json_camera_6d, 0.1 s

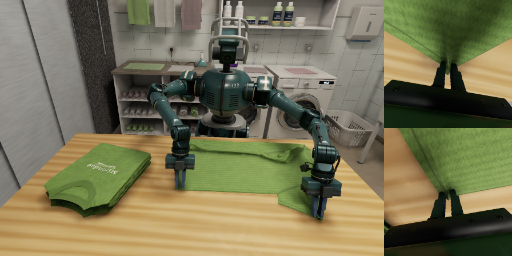R -47 223 875, -2 98 20, 100 3 -2, 12. L 432 292 761, -3 99 16, 100 3 -3, 12. Base. Camera 621, 2 -89 -46
{"right": {"position": [-0.047, 0.223, 0.875], "rotation": [0.021, -0.203, 0.979, 0.999, 0.029, -0.016], "gripper": 0.012}, "left": {"position": [0.432, 0.292, 0.761], "rotation": [0.032, -0.157, 0.987, 0.999, 0.030, -0.028], "gripper": 0.012}, "base": [0.000, 0.000, 0.000]}

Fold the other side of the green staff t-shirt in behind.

{"right": {"position": [-0.045, 0.228, 0.877], "rotation": [0.021, -0.200, 0.980, 0.999, 0.028, -0.015], "gripper": 0.008}, "left": {"position": [0.432, 0.296, 0.762], "rotation": [0.034, -0.166, 0.986, 0.999, 0.024, -0.030], "gripper": 0.009}, "base": [0.000, 0.000, 0.000]}
